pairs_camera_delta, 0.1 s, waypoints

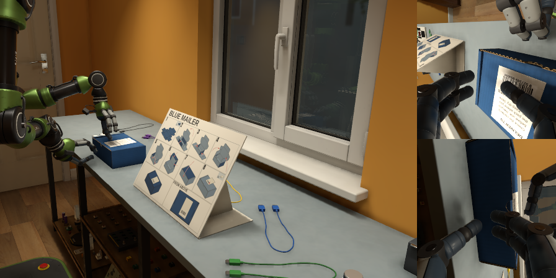R -471 58 1514, 63 15 76, 31 -95 -7, 11, tips 0 -14 145, 12 14 146, -12 14 146. L -396 -27 1530, 41 81 -41, -40 56 72, 34, tips 0 26 146, 12 -24 147, -12 -24 147. Base. Camera 533, 2 -96 -28

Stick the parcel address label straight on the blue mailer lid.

R: position x=+16 y=-29 z=-22 rotation rx=-3.1 ry=-8.5 rz=-1.8 grip=+27 thumb thumb_x=+0 thumb_y=-17 thumb_z=+0 index index_x=+0 index_y=+17 index_z=+0 middle middle_x=+0 middle_y=+17 middle_z=+0 | L: position x=+41 y=-25 z=+31 rotation rx=-0.6 ry=+0.6 rz=-0.4 grip=-1 thumb thumb_x=+0 thumb_y=-1 thumb_z=+0 index index_x=+0 index_y=+0 index_z=+0 middle middle_x=+0 middle_y=+0 middle_z=+0 | base forward=+0 left=+0 turn_left=+0.0
